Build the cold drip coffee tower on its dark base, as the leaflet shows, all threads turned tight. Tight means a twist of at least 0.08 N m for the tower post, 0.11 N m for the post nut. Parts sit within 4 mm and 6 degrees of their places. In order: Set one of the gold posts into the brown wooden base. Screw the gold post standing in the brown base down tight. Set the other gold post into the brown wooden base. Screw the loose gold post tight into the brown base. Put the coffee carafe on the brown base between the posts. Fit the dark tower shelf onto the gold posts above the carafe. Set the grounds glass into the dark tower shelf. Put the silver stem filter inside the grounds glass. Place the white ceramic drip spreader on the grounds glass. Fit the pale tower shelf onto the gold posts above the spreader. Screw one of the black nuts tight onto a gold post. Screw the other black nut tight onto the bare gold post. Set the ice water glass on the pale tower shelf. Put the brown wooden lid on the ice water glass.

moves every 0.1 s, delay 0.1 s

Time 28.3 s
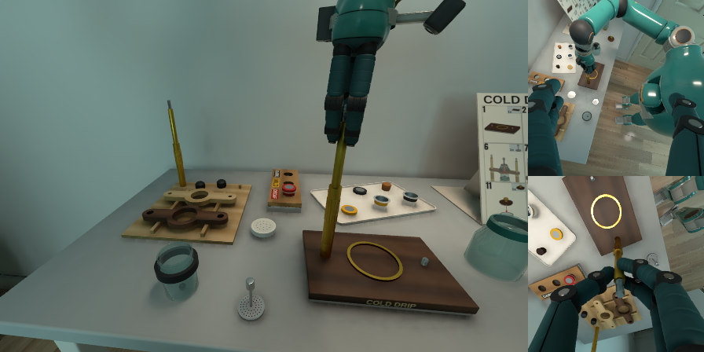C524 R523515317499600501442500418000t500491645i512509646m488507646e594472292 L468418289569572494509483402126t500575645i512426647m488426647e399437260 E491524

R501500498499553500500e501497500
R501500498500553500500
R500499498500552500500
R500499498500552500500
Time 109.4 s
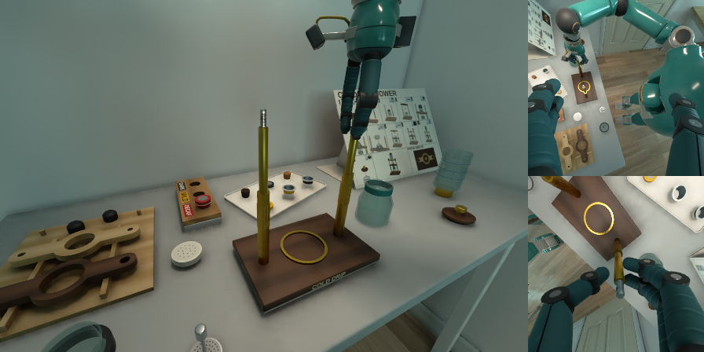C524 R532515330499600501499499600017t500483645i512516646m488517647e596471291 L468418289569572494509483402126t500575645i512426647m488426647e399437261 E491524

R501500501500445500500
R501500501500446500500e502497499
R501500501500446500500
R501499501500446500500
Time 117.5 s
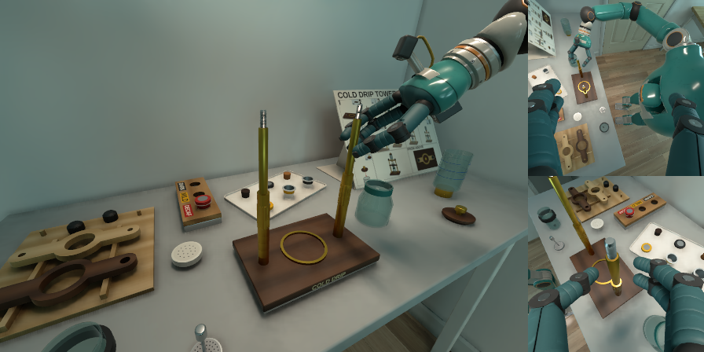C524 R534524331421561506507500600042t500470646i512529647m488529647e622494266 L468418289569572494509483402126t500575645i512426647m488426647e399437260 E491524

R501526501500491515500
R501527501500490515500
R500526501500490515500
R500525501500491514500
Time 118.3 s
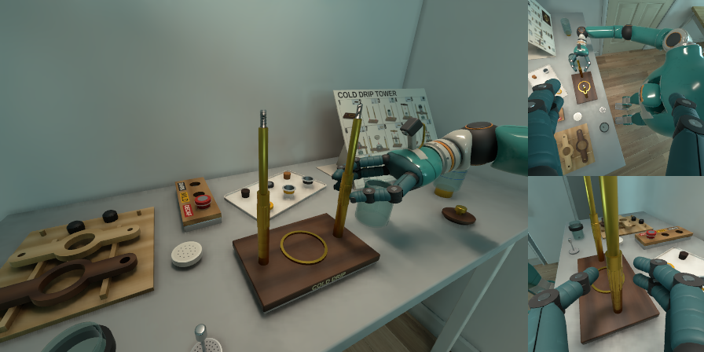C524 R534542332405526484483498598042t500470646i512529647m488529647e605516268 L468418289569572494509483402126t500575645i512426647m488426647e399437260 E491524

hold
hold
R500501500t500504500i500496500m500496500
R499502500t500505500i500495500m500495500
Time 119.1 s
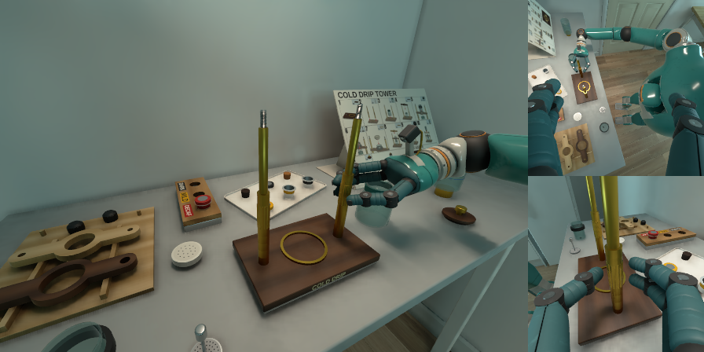C524 R534543332405526483482498598028t500478646i512522647m488522647e605516269 L468418289569572494509483402126t500575645i512426647m488426647e399437260 E491524

Rt500505500i500495500m500495500
Rt500505500i500495500m500495500
Rt500505500i500495500m500495500
Rt500501500i500495500m500495500
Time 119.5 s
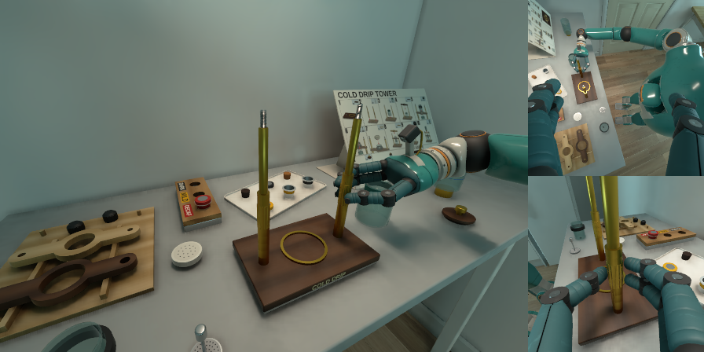C524 R534543332405526483482498598017t500483646i512516647m488516647e605516269 L468418289569572494509483402126t500575645i512426647m488426647e399437260 E491524

Ri500495500m500495500
R500500500t500505498i500497499m500497499
Rt500514495i500492497m500492497
Rt500521491i500487494m500487494
Rt500522490i500484493m500484493
Rt500522490m500483493
Ri500484493
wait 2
R501501500501507500500
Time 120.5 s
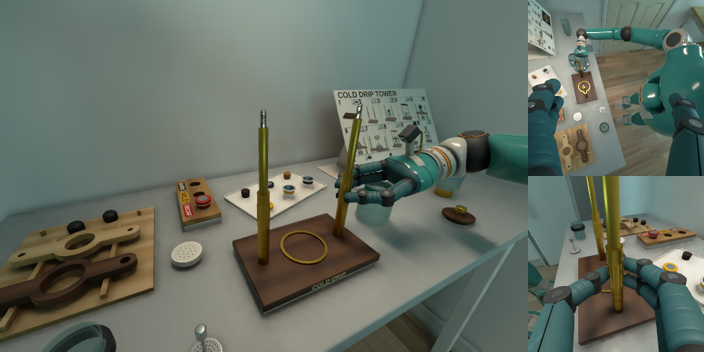C524 R534543332405526483482498598012t500485645i512514647m488514647e605516269 L468418289569572494509483402126t500575645i512426647m488426647e399437260 E491524

R501501499501515500500
R501501498500518500500e524506469
R500501498500518500500
R500501498500518500500
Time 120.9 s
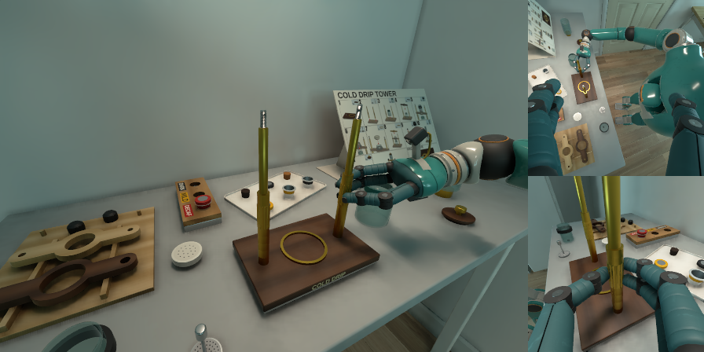C524 R534544331403526503502498600012t500485645i512514647m488514647e614519257 L468418289569572494509483402126t500575645i512426647m488426647e399437261 E491524

R500501498500518501500
R500502499500518501500
R500502499500518500500
R500502499500518500500
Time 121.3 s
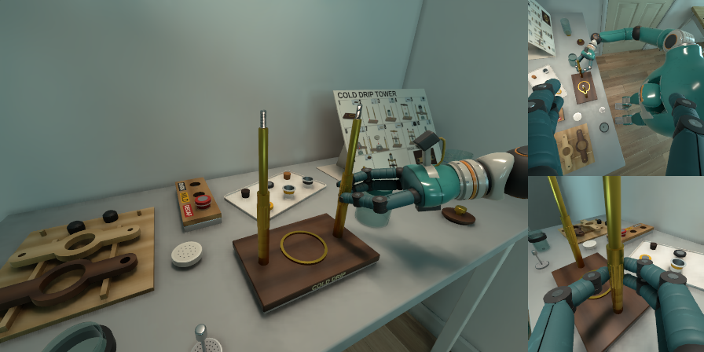C524 R534543331406525525525498597012t500486645i512514647m488514647e619520248 L468418289569572494509483402126t500575645i512426647m488426647e399437261 E491524

R499502499500518500500e513494483
R499502500500518500500t500520491i500482492m500482492
R500502500500517500500
R501501500500511500500
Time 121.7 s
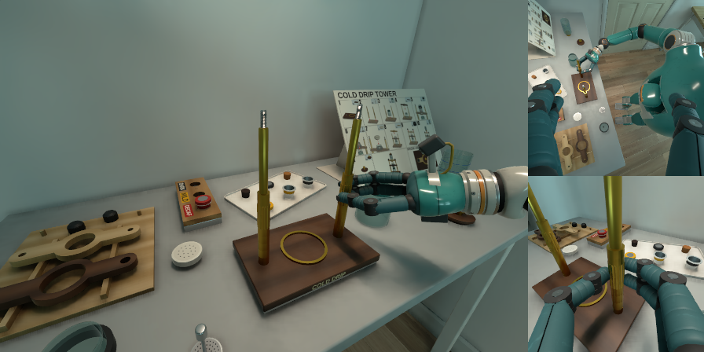C524 R533543330417525550552498586012t500486645i512514647m488515647e626515240 L468418289569572494509483402126t500575645i512426647m488426647e399437261 E491524

hold
hold
hold
Rt500514494i500486494m500485494
Rt500505498i500495498m500495498
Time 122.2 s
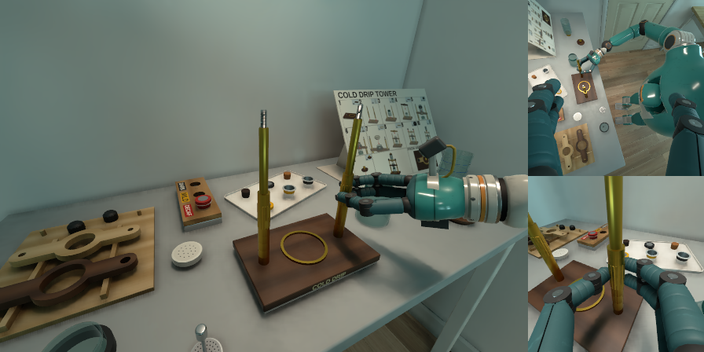C524 R533543330420525555557498582012t500486645i512514647m488515647e627514241 L468418289569572494509483402126t500575645i512426647m488426647e399437261 E491524

Rt500499500i500501500m500501500
Rt500498500i500502500m500502500
Rt500498500i500504500m500504500
Rt500497500i500504500m500505500
Rt500490500i500511500m500510500
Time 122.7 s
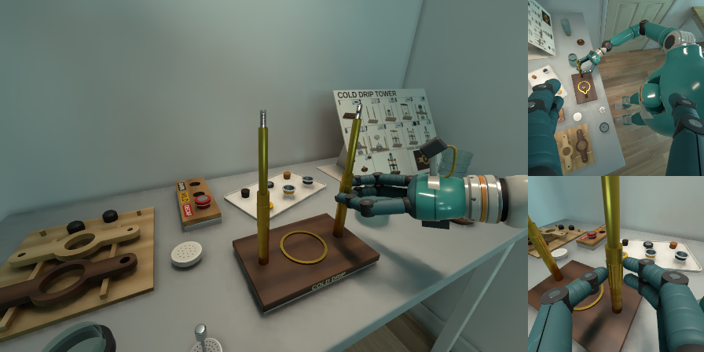C524 R534543330421525556557498582020t500481645i512518647m488519648e627514241 L468418289569572494509483402126t500575645i512426647m488426647e399437260 E491524

Rt500488499i500509499m500508499
Rt500493500i500506499m500505499
Rt500499500
hold
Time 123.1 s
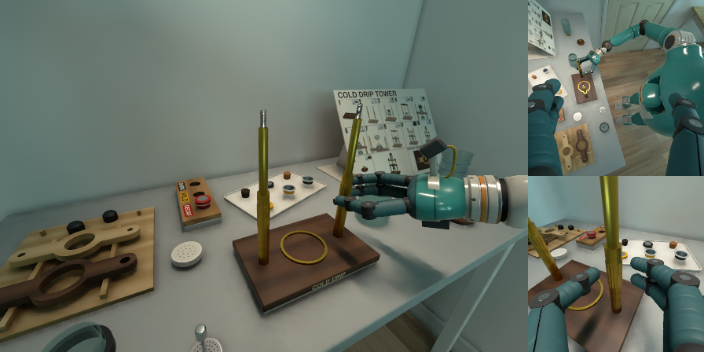C524 R534543330421525556557498582037t500473645i512526646m488526647e627514241 L468418289569572494509483402126t500575645i512426647m488426647e399437260 E491524

hold
R508497493
R518494487t500495500i500505500m500505500
R526494484t500487500i500513500m500513500
R531495485t500479500i500521500m500520500
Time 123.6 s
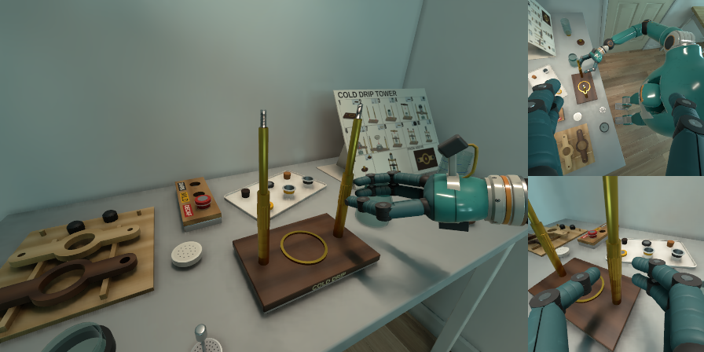C524 R541542326421525556557498582046t500468645i512531647m488531647e630513233 L468418289569572494509483402126t500575645i512426647m488426647e399437260 E491524

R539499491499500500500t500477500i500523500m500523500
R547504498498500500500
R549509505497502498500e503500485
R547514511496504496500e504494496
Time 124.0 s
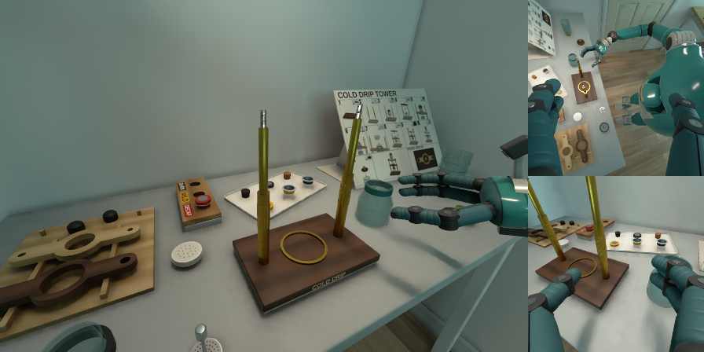C524 R560543325422528556558500581090t500446645i512553647m488553647e631514223 L468418289569572494509483402126t500575645i512426647m488426647e399437261 E491524

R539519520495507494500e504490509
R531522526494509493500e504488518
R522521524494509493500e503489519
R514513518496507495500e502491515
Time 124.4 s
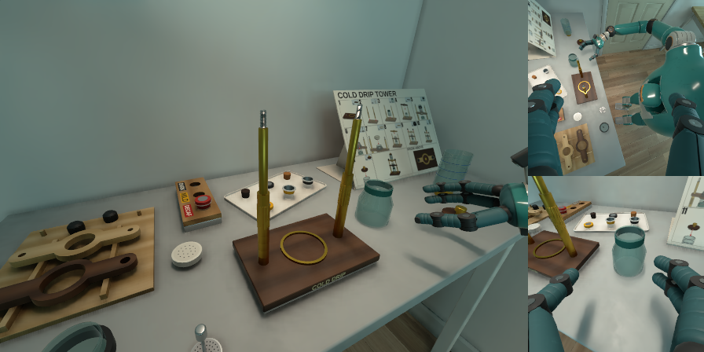C524 R574552335432540561567500574092t500445645i512554647m488554647e633510228 L468418289569572494509483402126t500575645i512426647m488426647e399437261 E491524

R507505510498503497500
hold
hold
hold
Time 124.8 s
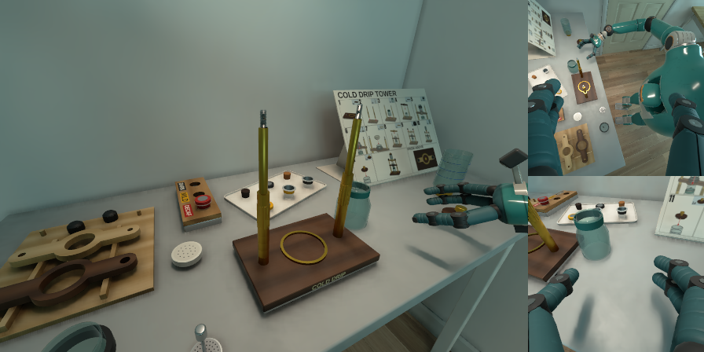C524 R576554337434542563569500572092t500445645i512554647m488554647e633508231 L468418289569572494509483402126t500575645i512426647m488426647e399437260 E491524

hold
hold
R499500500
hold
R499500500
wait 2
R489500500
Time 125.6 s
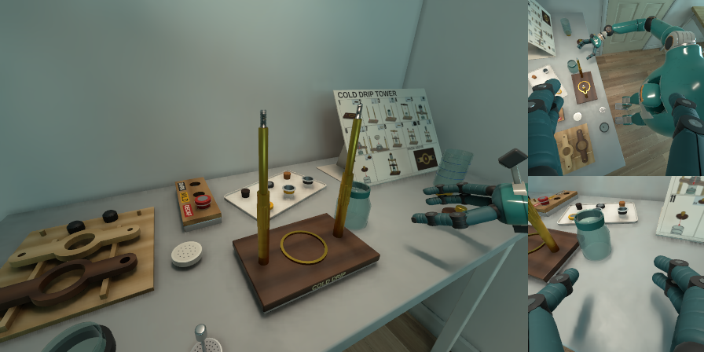C524 R576554337434542562569500572092t500445645i512554647m488554647e633508231 L468418289569572494509483402126t500575645i512426647m488426647e399437260 E491524

R477500501
R469499502
R467499503
R470502505500501500500
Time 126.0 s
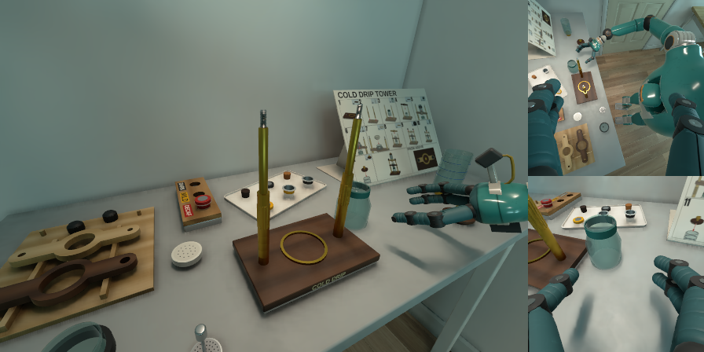C524 R563554338434542563569500572092t500445645i512554647m488554647e633506236 L468418289569572494509483402126t500575645i512426647m488426647e399437260 E491524

R474505508
R478507511
R482509514
R484510515e488507519
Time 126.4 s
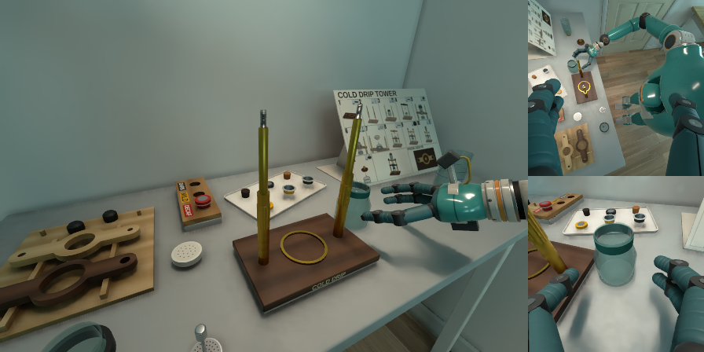C524 R553557342435542563569500572092t500445645i512554647m488554647e629506246 L468418289569572494509483402126t500575645i512426647m488426647e399437260 E491524

R485510515e488507518
R486510514e488507516
R488509512e488507513
R492505507e493504508
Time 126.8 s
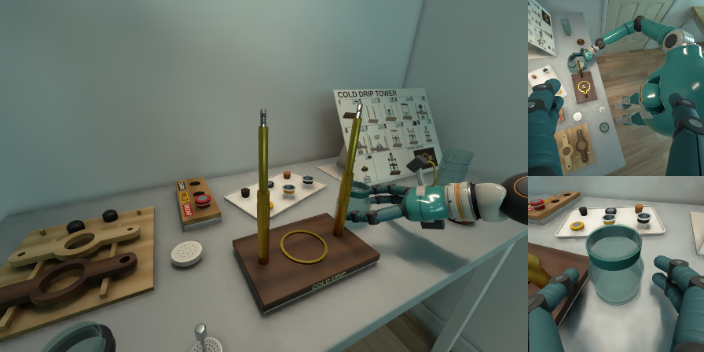C524 R547560348435542563569500572092t500445645i512554647m488554647e624509252 L468418289569572494509483402126t500575645i512426647m488426647e399437260 E491524

Re498501503
hold
R501498501t500507500i500496500m500496500
Rt500508500i500495500
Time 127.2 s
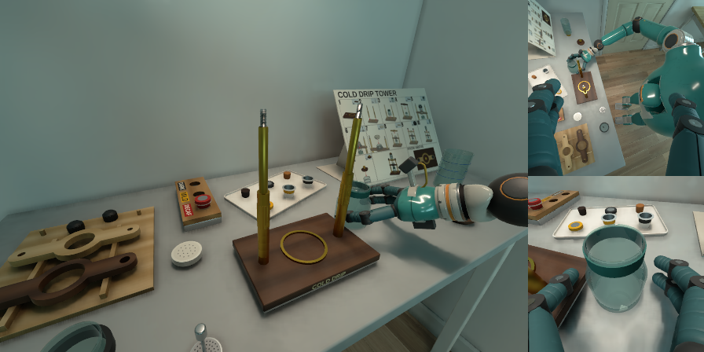C524 R546561349435542563569500572090t500447645i512553647m488553647e623509253 L468418289569572494509483402126t500575645i512426647m488426647e399437261 E491524

Rt500506500i500495500m500495500
Rt500501500i500495500m500495500
Ri500495500m500495500
Rt500501500i500495500m500495500
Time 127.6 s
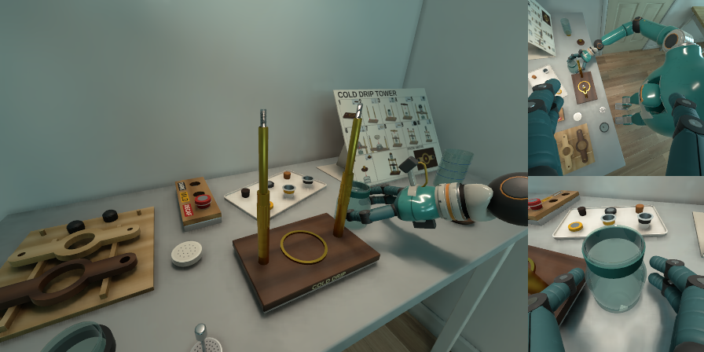C524 R546561349435542563569500572079t500451645i512547647m488547647e623509253 L468418289569572494509483402126t500575645i512426647m488426647e399437261 E491524

Rt500502500i500495500m500495500
Rt500503500i500495500m500495500
Rt500503500i500495500m500495500
Rt500504500i500495500m500495500
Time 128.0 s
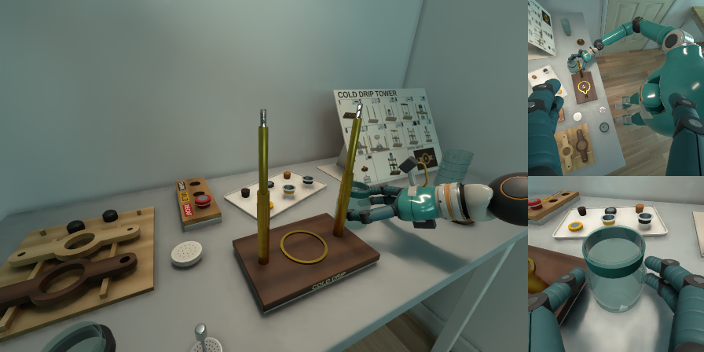C524 R546561349435542563569500572070t500454645i512541647m488542647e623509253 L468418289569572494509483402126t500575645i512426647m488426647e399437261 E491524

Rt500505500i500495500m500495500
Rt500505500i500495500m500495500
Rt500503500i500498500m500498500
Rt500510499i500493499m500493499
Rt500517498i500489498m500488498
Rt500518498i500487498m500487498
Rt500519498i500486498m500486498
Rm500485498
hold
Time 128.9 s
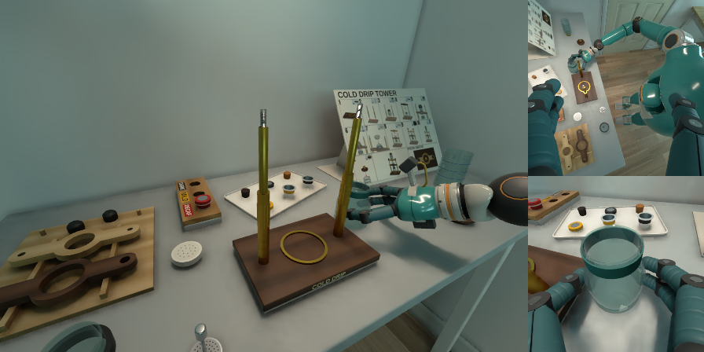C524 R546561349435542563569500572063t500458645i512538646m488538647e623509253 L468418289569572494509483402126t500575645i512426647m488426647e399437261 E491524

hold
hold
hold
R501500500
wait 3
R500489500
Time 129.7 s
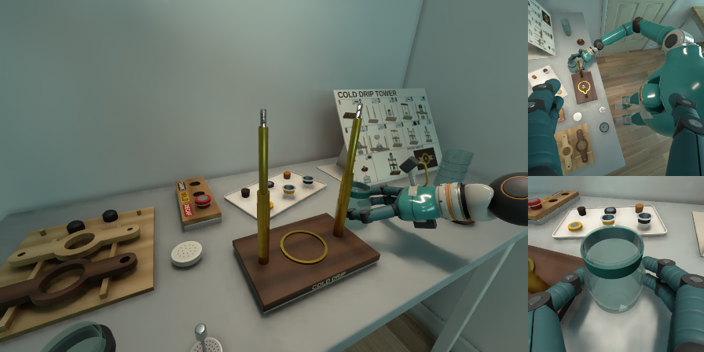C524 R546561349435542563569500572063t500458645i512538646m488538647e623509253 L468418289569572494509483402126t500575645i512426647m488426647e399437261 E491524

R500477501
R502469505499499499500e509467511
R506468508497497498500e507471510
R511464515495494495500
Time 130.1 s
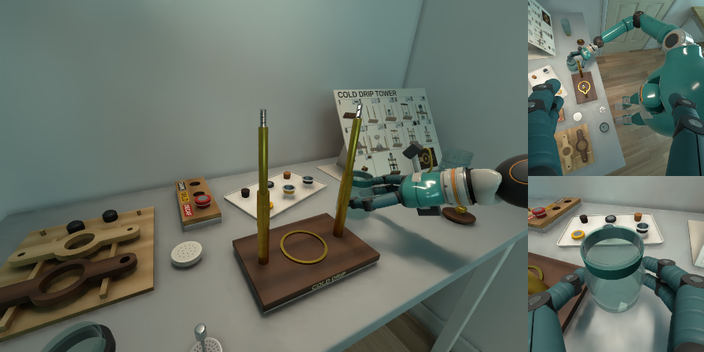C524 R547551350435544562569500573063t500458645i512538646m488538647e627497257 L468418289569572494509483402126t500575645i512426647m488426647e399437260 E491524

R515464520494492493500
R514467520495493494500
R510477514495494495500
R506488507
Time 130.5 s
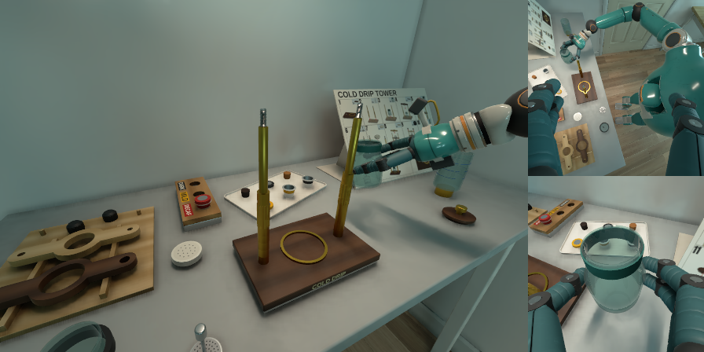C524 R553537357433554551561500580063t500458645i512538646m488538647e626490263 L468418289569572494509483402126t500575645i512426647m488426647e399437261 E491524

hold
hold
R500500500
hold
B493504494
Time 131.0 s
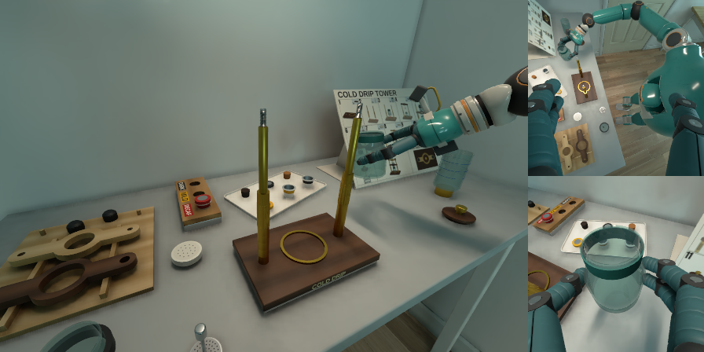C524 R554535359433556549559500581063t500458645i512538646m488538647e625490263 L468418289569572494509483402126t500575645i512426647m488426647e399437261 E491524

B481510485
B468517475
B458523467
B452528461
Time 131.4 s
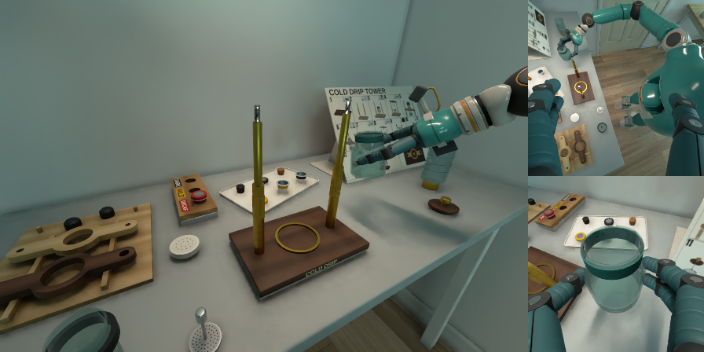C524 R554536359433556549559501581063t500458645i512538646m488538647e625490258 L468418289569572494509483402126t500575645i512426647m488426647e399436259 E491524

B450529459
B452528461
B457524466
B466519472
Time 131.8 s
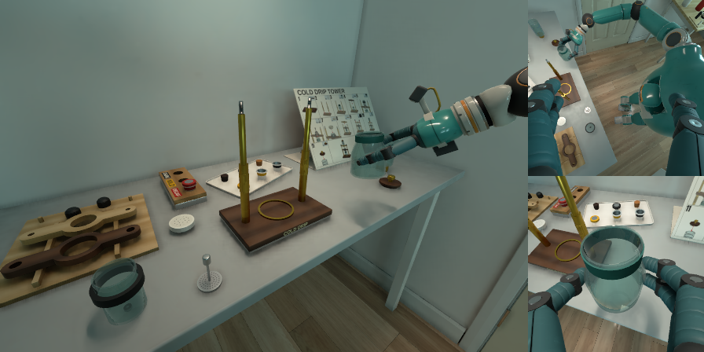C524 R554535359433556549559500581063t500458645i512538646m488538647e625490260 L468418289569572494509483402126t500575645i512426647m488426647e399437260 E491524

B477512481
B490505492
hold
hold
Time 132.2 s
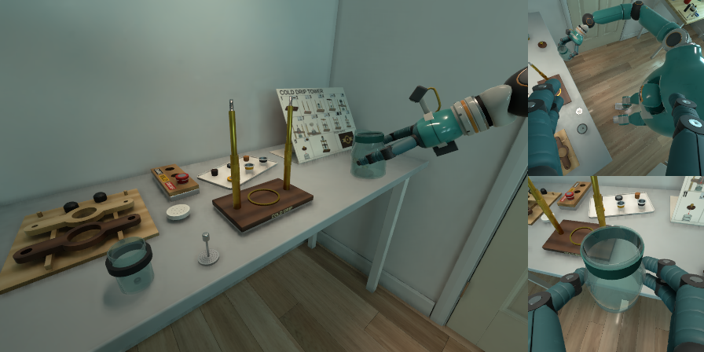C524 R554535359433556549559500580063t500458645i512538646m488538647e626490264 L468417289569572494509483402126t500575645i512426647m488426647e399437261 E491524

hold
hold
hold
hold
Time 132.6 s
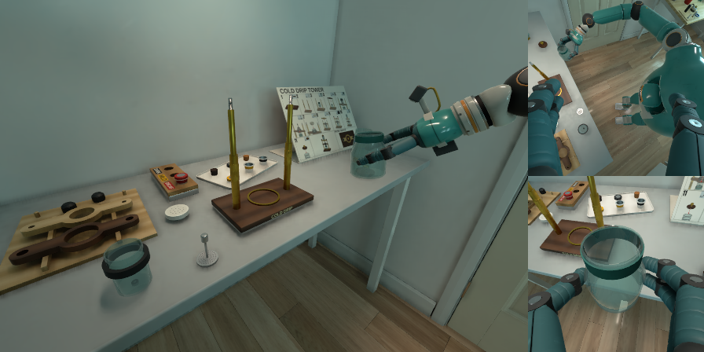C524 R554535359433556549559500581063t500458645i512538646m488538647e625490263 L468417289569572494509483402126t500575645i512426647m488426647e399437261 E491524

hold
hold
hold
R489502498500502500500
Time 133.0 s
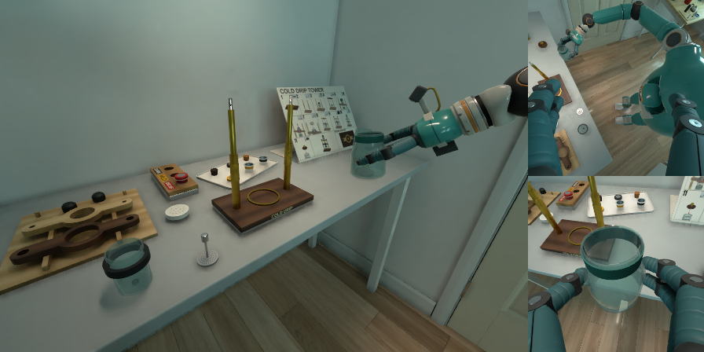C524 R554536359433556549559500581063t500458645i512538646m488538647e625490263 L468418289569572494509483402126t500575645i512426647m488426647e399437261 E491524

R476505497501503500500
R467507496501504501500
R463507495501506501500
R462507494501506501500
